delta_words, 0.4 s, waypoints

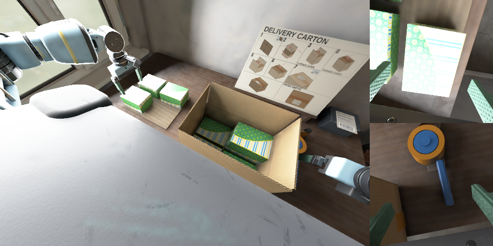R 405 373 83, 26 87 43, 86 0 -52, 110. L -268 421 499, 1 100 0, -55 0 -84, 110. Base. Head 31 57. Camera 575, 0 84 54, 100 0 0

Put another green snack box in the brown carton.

R right 0 L left 9 down 5 away 5 tipaway 0
